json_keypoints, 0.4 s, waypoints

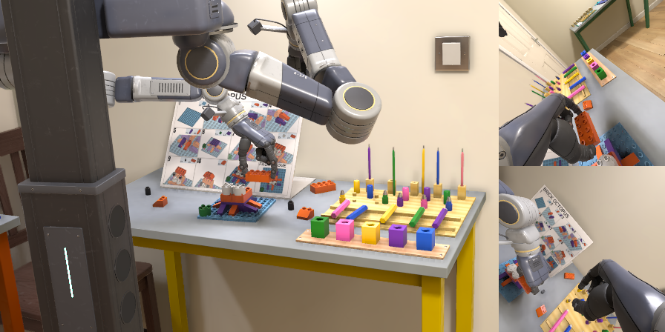R 398 -319 312, 0 0 -100, 99 17 0, 9, tips 15 30 124, 15 64 126, 6 43 74, -10 40 66, -22 40 59. L 402 -208 111, 0 -1 -100, 15 99 -1, 40, tips 15 -9 124, 15 -82 125, 6 -45 63, -10 -43 56, -22 -41 51. Base. Camera -1179 -675 600, 92 29 -27, 28 -96 -7
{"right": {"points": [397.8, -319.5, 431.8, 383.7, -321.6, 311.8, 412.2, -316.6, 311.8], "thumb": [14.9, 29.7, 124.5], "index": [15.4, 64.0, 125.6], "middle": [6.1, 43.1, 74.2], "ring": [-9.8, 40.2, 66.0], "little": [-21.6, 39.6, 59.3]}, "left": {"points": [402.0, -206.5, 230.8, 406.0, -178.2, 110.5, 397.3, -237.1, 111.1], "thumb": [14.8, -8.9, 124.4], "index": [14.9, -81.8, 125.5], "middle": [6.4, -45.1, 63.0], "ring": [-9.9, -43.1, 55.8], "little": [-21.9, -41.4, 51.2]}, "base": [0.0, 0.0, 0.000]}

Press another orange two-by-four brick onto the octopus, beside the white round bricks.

{"right": {"points": [398.3, -320.1, 431.6, 384.6, -322.1, 311.6, 412.4, -317.3, 311.6], "thumb": [14.8, 29.1, 124.0], "index": [15.2, 63.4, 125.6], "middle": [6.1, 43.2, 74.4], "ring": [-9.8, 40.2, 66.1], "little": [-21.4, 39.6, 59.4]}, "left": {"points": [443.7, -140.5, 233.5, 445.4, -118.6, 113.5, 441.8, -163.1, 113.6], "thumb": [15.9, -27.2, 122.9], "index": [16.2, -63.7, 123.3], "middle": [6.4, -44.4, 62.9], "ring": [-10.0, -43.3, 55.6], "little": [-21.3, -41.5, 51.9]}, "base": [0.0, -0.1, 0.000]}
